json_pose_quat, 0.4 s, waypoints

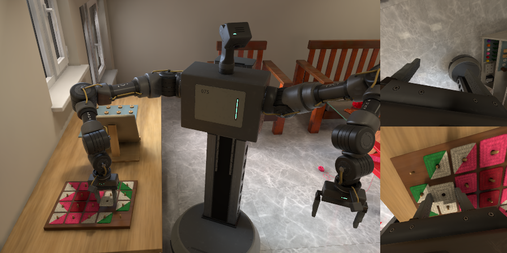R 510 -347 61, 0 0 -100, 40 -92 0, 55. L 446 481 229, 0 0 -100, 0 -100 0, 110. Base. Camera 1224 287 947, -80 -31 -51, -36 93 1
{"right": {"position": [0.510, -0.347, 0.061], "rotation": [0.000, -0.979, -0.202, 0.000], "gripper": 0.055}, "left": {"position": [0.446, 0.481, 0.229], "rotation": [0.000, 1.000, 0.000, 0.000], "gripper": 0.110}, "base": [0.000, 0.000, 0.000]}

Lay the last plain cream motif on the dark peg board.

{"right": {"position": [0.511, -0.347, 0.054], "rotation": [-0.002, -0.979, -0.203, 0.001], "gripper": 0.040}, "left": {"position": [0.447, 0.481, 0.229]}}
